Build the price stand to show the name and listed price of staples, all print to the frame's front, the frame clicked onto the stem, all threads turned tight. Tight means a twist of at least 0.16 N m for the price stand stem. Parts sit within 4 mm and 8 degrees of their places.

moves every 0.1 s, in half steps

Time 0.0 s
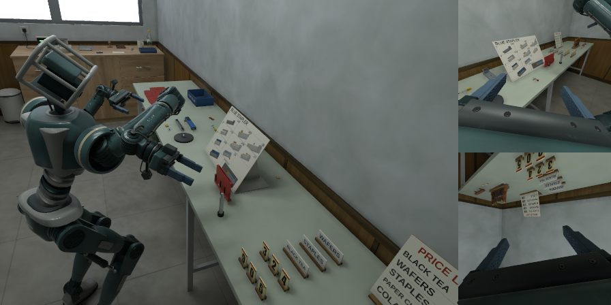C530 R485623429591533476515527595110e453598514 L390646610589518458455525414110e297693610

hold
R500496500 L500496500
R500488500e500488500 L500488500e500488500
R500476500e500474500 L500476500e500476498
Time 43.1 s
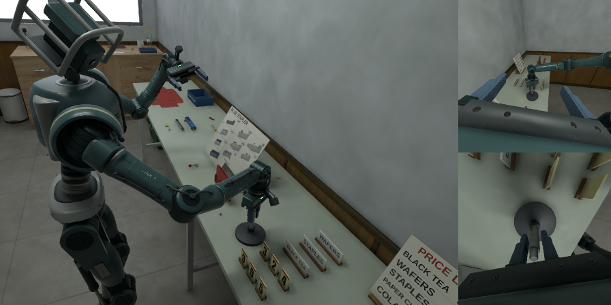C530 R535691457500600500447500415026e480632405 L472587533556518419418525449110e400639585

R500500500500384498500
R500500500500384498500
R500500500500386498500
R500500500500386498500e508482497
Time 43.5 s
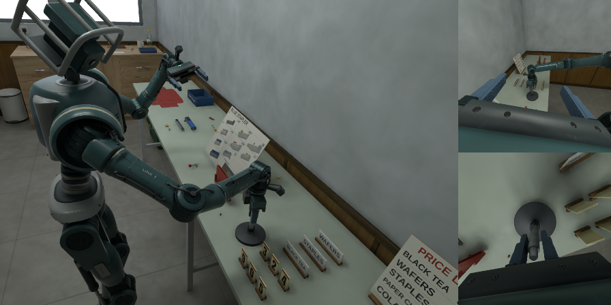C530 R535691457500600500517500401026e481630404 L472587533556518419418525449110e400639585

R500500500500386498500
R500500500500386498500
R500500500500386498500
R500500500500386498500
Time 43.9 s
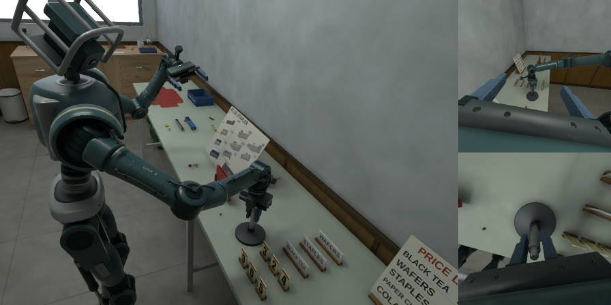C530 R535691457500600500589500454026e482627403 L472587533556518419418525449110e399639585

R500500500500386498500
R500500500500384498500
R500500502500386498500e506486499
R500500502500386498500
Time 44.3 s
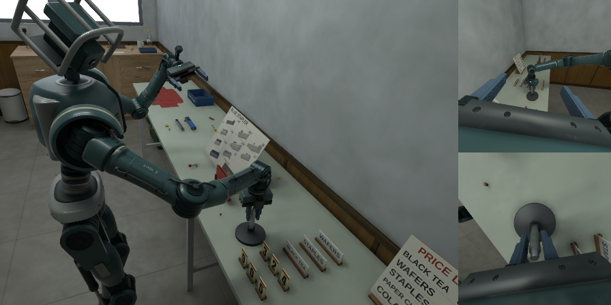C530 R535691457500600500594500533026e483625403 L472587533556518419418525449110e399639585

R500500500500386498500
R500498500500386498500
R500500500499386496500
R500500500502384498500
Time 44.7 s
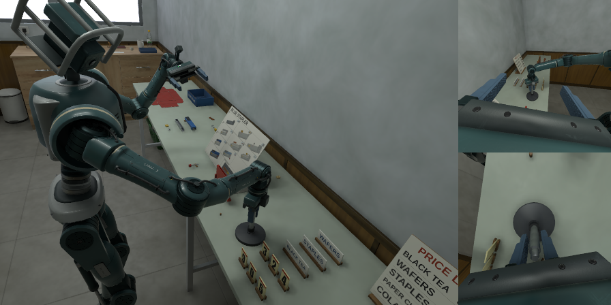C530 R535691457500600499540500592026e484624403 L472587533556518419418525449110e400639585

R500500500502384498500e503486495
R500500500500394498500
R500500500500432498500
R498500500500472500500
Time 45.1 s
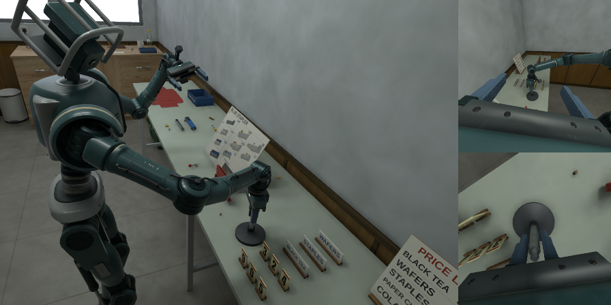C530 R535691457500600500480500598026e484622402 L472587533556518419418525449110e399639585

hold
R500500500500500500474
hold
hold
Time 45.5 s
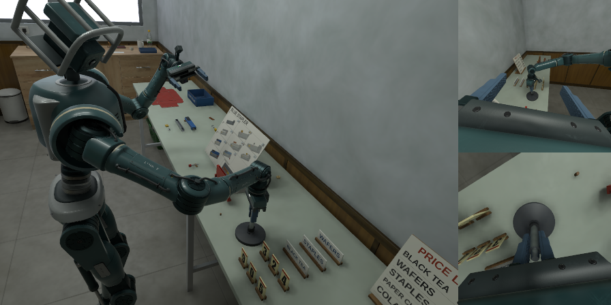C530 R535691456500600499479501598018e484622402 L472587533556518419418525449110e399639585

R500500502
R500500502502508500500
R500500502502544502500
R500500502502582502500
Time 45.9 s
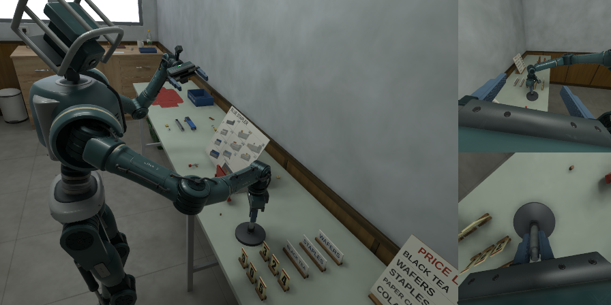C530 R535691457500600499499501600017e484622403 L472587533556518419418525449110e399639585

R500500502502604502500
R500500502502608502500
R500500500502608502500
R500500500505608503500e497504496
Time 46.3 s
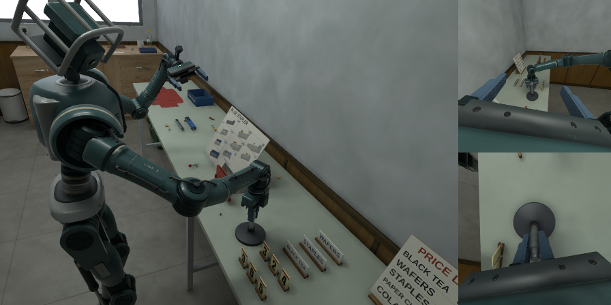C530 R535691457501600498569501572017e483624403 L472587533556518419418525449110e399639585

R500500500505608503500
R500500500504608501500
R500500500502610502500
R500500500502610502500
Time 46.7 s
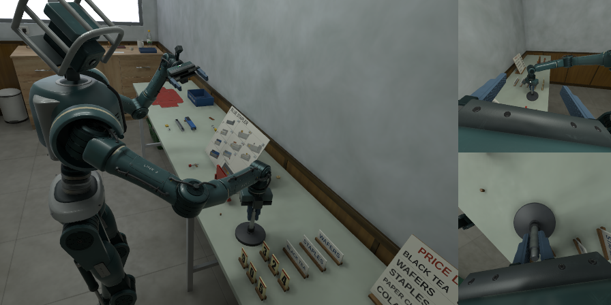C530 R536691457500600499600500503017e483626403 L472587533556518419418525449110e399639585

R500500498502608502500
R500500498502608502500
R498500498502608502500e497504496
R498500498502608502500
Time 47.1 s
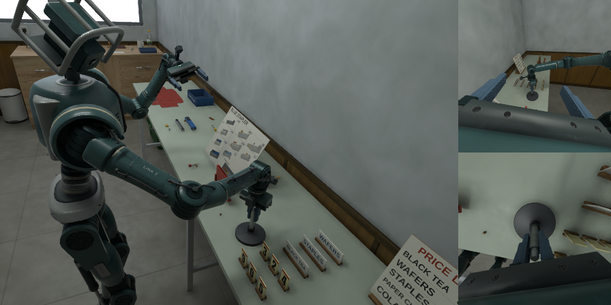C530 R536691457501600499574499432017e482628404 L472587533556518419418525449110e399639585

R498500498503608504500
R498500498503608504500
R498500498503608504500
R498500498503608504500
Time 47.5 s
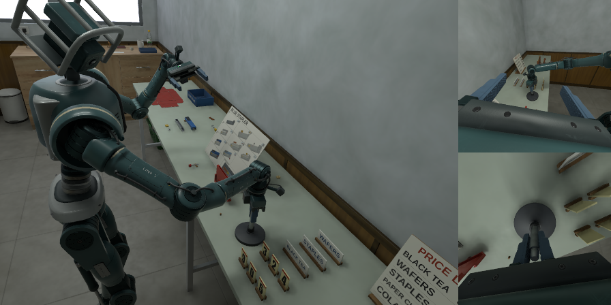C530 R535691457501600499505498400017e481630404 L472587533556518419418525449110e399639585

R500500500503608504500
R500500500505608503500e496508501
R500500500505610503500
R500500500504610501500
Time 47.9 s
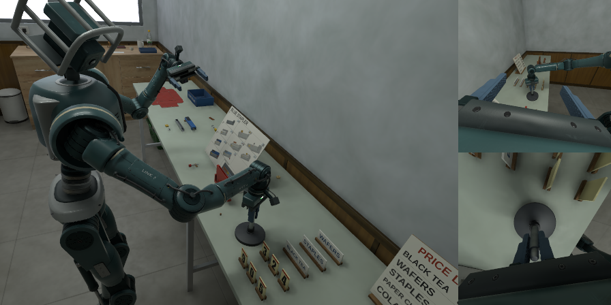C530 R535691457500600498433499425017e481632405 L472587533556518419418525449110e399639585

R500500500502608502500
R500500500504608501500
R500500500504608501500
R502500500502608502500e494510501
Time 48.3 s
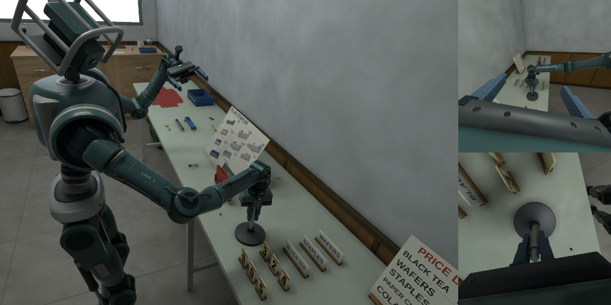C530 R535691457500600499400500493017e479635406 L472587533556518419418525449110e399639585

R502502500502608502500
R502502500502602502500
R502502500502566500500
hold
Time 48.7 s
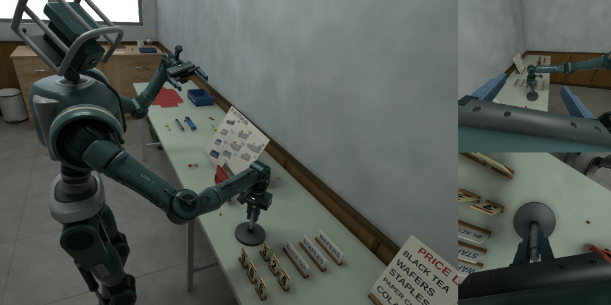C530 R535691457500600499413501549017e478637407 L472587533556518419418525449110e399639585

hold
hold
R502502500502500500510
R502502500502500500509
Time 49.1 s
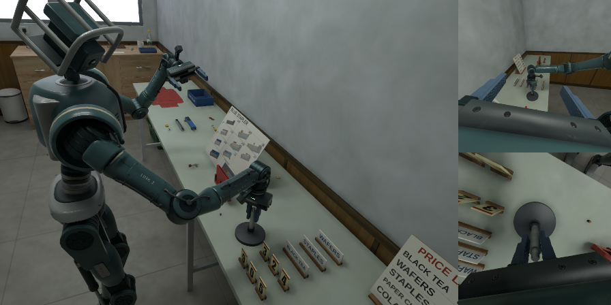C530 R535691457500600499413500550026e478637408 L472587533556518419418525449110e399639585

hold
hold
R500498500500476500500
R500498500500434500500
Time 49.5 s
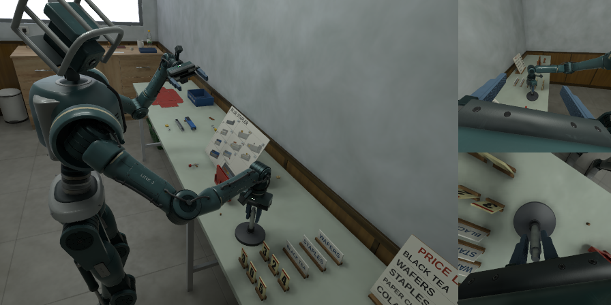C530 R535691457500600500411500545026e478637407 L472587533556518419418525449110e399639585

R500500500500404498500
R500500500500394498500e508482488
R500500500500392498500
R500498500500392498500
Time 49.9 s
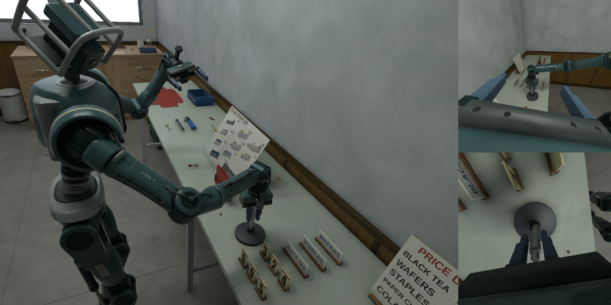C530 R535691457500600500406500465026e480634406 L472587533556518419418525449110e400639585

R498500500500392498500
R500500502500392498500
R500500502500392498500
R500500500500392498500e507482495
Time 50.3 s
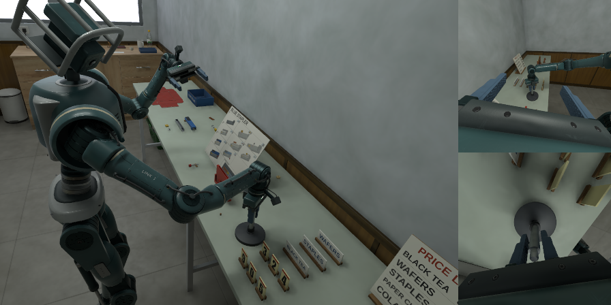C530 R535691457500600500457500410026e480632405 L472587533556518419418525449110e400639585

R500500500500392498500
R500500500500392498500
R500500500500392500500
R500498500500392498500
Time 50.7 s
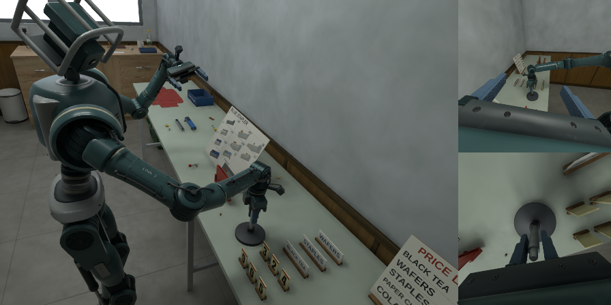C530 R535691457500600500533500406026e481629404 L472587533556518419418525449110e399639585

R500500500500390498500
R500500502500390498500
R500500500500392498500e505484495
R500500500500392498500
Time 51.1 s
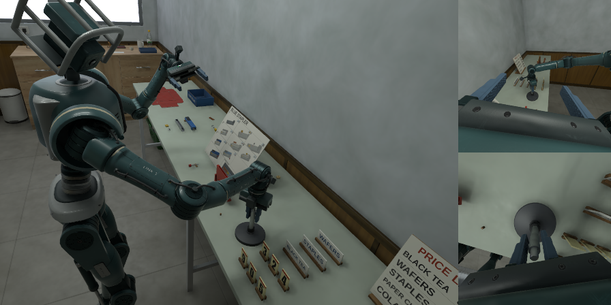C530 R535691457500600500590500456026e482627403 L472587533556518419418525449110e399639585

R500500500500392498500
R500500502500392498500
R500500500500392498500
R500500498500392498500
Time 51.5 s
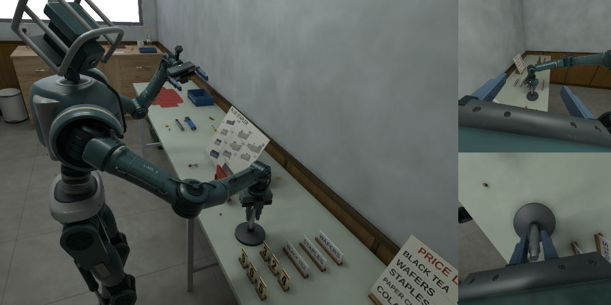C530 R535691457500600500597500523026e483626403 L472587533556518419418525449110e399639585

R500500500500392498500
R500500502500392498500e504486497
R500498502500392498500
R500500500500392498500
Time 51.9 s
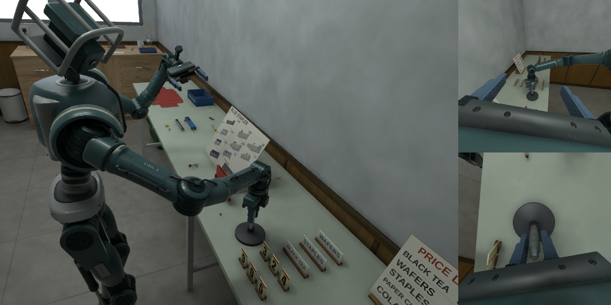C530 R535691457500600499545501589026e484623403 L472587533556518419418525449110e400639585

R500500500502392498500
R500500500502392498500
R500500500500416498500
R500500500500456498500
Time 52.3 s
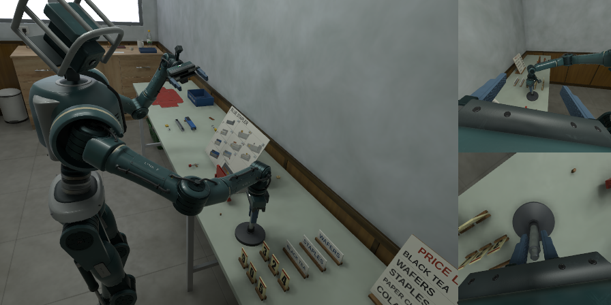C530 R535691457500600500481500598026e484623403 L472587533556518419418525449110e400639585

hold
hold
R498500500500500500474
hold
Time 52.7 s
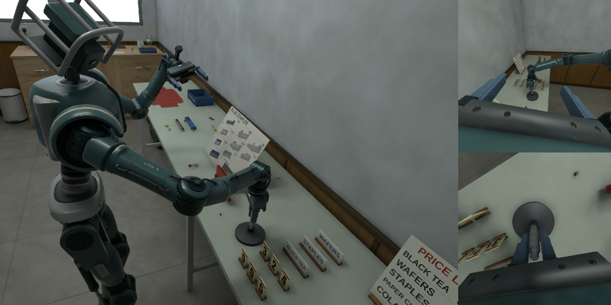C530 R535691457501600500479500598019e484623402 L472587533556518419418525449110e400639585

hold
R500500500500502502500
R500500500502524502500
R500500500502564502500e502496500
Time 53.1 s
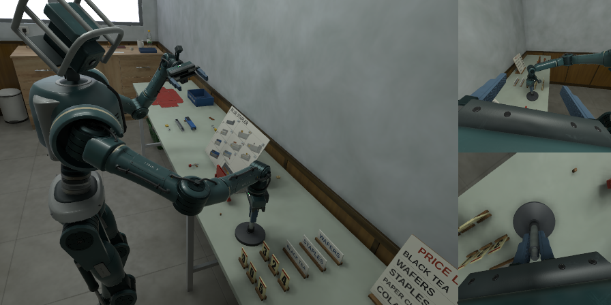C530 R535691457501600499491501600017e484623402 L472587533556518419418525449110e400639585

R500502502503596504500
R500502502503608504500
R500502500503608504500
R500502500505608503500
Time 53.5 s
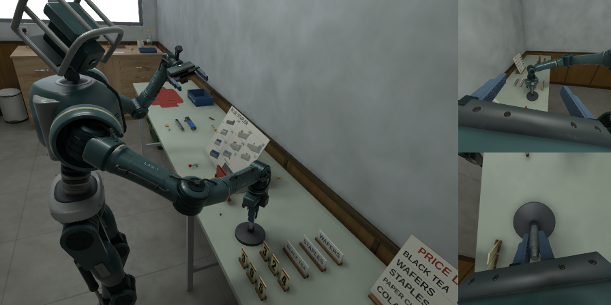C530 R535691457500600498562501579017e484623403 L472587533556518419418525449110e399639585

R500502500504608501500
R500502500502608502500
R500502500502608502500
R500502500502610502500
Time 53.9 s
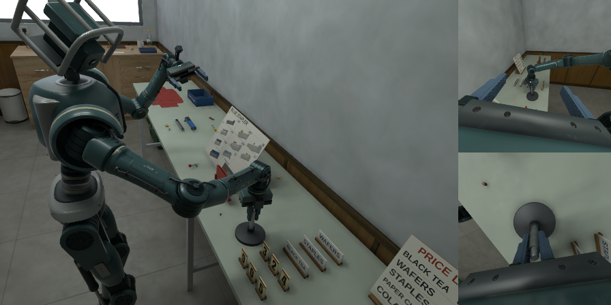C530 R535691457500600498599500513017e483625403 L472587533556518419418525449110e399639585

R500502500502610502500e495506497
R500502500504608501500
R500502500502608502500
R500502500502608502500
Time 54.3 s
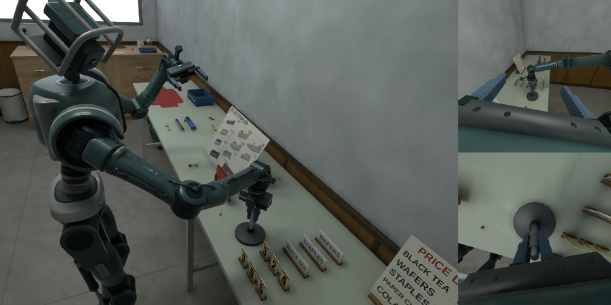C530 R535691457500600499580499440017e482627404 L472587533556518419418525449110e399639585

R500502500502608502500
R500502500502608502500
R500502500503608504500e498506500
R500502500503608504500
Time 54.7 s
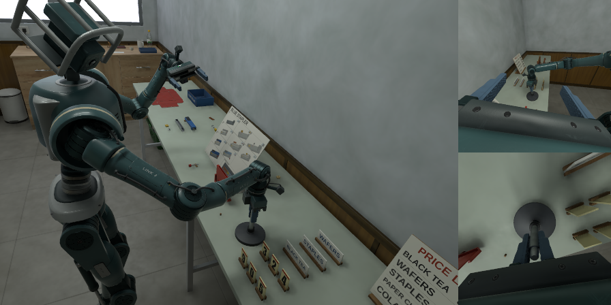C530 R535691457501600498524498403017e482629404 L472587533556518419418525449110e399639585

R500502500505610503500
R500502500505610503500
R500502500505608503500
R500502498504608501500
